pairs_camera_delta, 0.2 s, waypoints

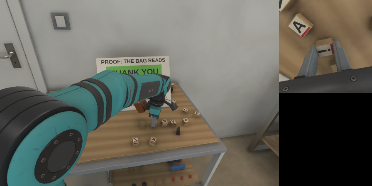R 75 146 837, -5 83 55, -29 52 -80, 29. Camera 631, 5 -83 -56

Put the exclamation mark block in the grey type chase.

position x=-31 y=-43 z=-20 rotation rx=+0.1 ry=+0.0 rz=+0.0 grip=-9
